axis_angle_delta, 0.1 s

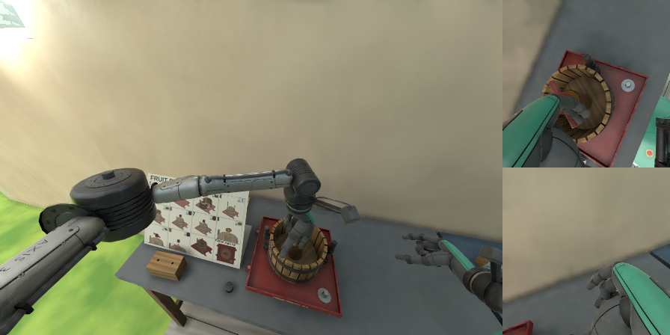R 330 -478 196, 59 48 -64, 64 -77 1, 47, tips 15 4 124, 15 89 125, 6 43 74, -10 40 66, -21 39 60. L 324 -130 244, -36 38 -85, -55 65 52, 75, tips 15 -1 125, 24 -92 125, 7 -90 126, -10 -40 66, -21 -39 59. Base. Camera 92 -6 676, 81 -5 -58, -6 -100 0

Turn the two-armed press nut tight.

right position: 0.1 0.0 0.0; gripper: 4.8; thumb: 0.0 0.0 0.0; index: 0.0 0.0 0.0; middle: 0.0 0.0 0.0; ring: 0.0 0.0 0.0; little: 0.0 0.0 0.0
left position: 3.3 2.0 -0.1; rotation: 0.66 0.32 0.68 0.6; gripper: 7.6; thumb: 0.0 0.0 0.0; index: 0.0 0.0 0.0; middle: -0.2 -0.2 -0.1; ring: 0.0 0.0 0.0; little: -0.1 0.0 0.0
base: 0.0 0.0 0.0
